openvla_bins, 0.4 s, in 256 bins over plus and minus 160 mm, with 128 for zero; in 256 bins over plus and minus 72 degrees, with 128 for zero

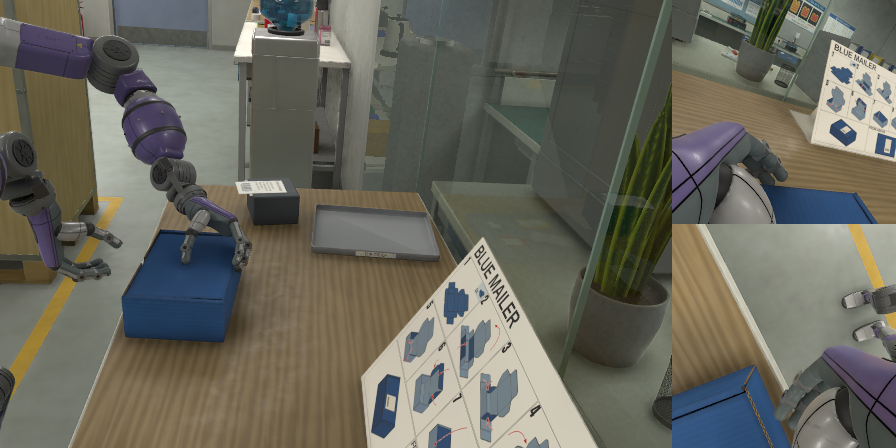R -376 54 1008, 71 25 66, -44 88 15, 33, tips 15 22 125, 21 70 125, 4 71 125, -12 71 121. L -223 64 1111, -2 84 -54, -100 -5 -6, 76, tips 15 1 124, 21 -89 125, 4 -91 125, -12 -91 122. Base. Camera 636, 8 -90 -42

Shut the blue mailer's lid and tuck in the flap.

128 128 123 129 125 124 86 128 128 128 128 128 128 128 128 128 128 128 128 133 121 125 128 121 143 180 128 125 128 128 128 128 128 128 128 128 129 128 128 128 128
